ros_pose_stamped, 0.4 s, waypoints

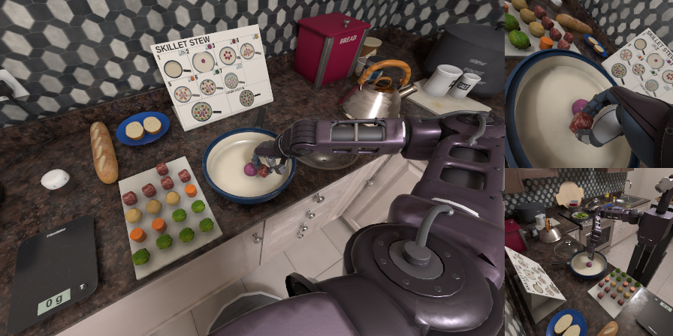R 427 -257 59, 0 0 -100, 94 34 0, 25, tips 13 20 104, 20 57 105, 5 58 105, -9 36 47, -18 35 43. Base. Camera 116 -40 541, 54 -30 -79, -50 -87 0
pose: {position: {x: 0.4267, y: -0.2571, z: 0.0585}, orientation: {x: -0.574, y: -0.819, z: -0.001, w: 0.002}}
gripper: {position: 0.0246}
thumb: {thumb_x: 0.0128, thumb_y: 0.0202, thumb_z: 0.1043}
index: {index_x: 0.0200, index_y: 0.0572, index_z: 0.1053}
middle: {middle_x: 0.0053, middle_y: 0.0576, middle_z: 0.1049}
ring: {ring_x: -0.0089, ring_y: 0.0358, ring_z: 0.0470}
little: {little_x: -0.0182, little_y: 0.0351, little_z: 0.0430}
base: {forward: 0.0000, left: 0.0000, turn_left: 0.000}

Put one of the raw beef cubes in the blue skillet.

pose: {position: {x: 0.4264, y: -0.2574, z: 0.0325}, orientation: {x: -0.574, y: -0.819, z: 0.000, w: 0.002}}
gripper: {position: 0.0100}
thumb: {thumb_x: 0.0137, thumb_y: 0.0295, thumb_z: 0.1022}
index: {index_x: 0.0196, index_y: 0.0525, index_z: 0.1043}
middle: {middle_x: 0.0051, middle_y: 0.0539, middle_z: 0.1038}
ring: {ring_x: -0.0087, ring_y: 0.0356, ring_z: 0.0471}
little: {little_x: -0.0177, little_y: 0.0346, little_z: 0.0435}
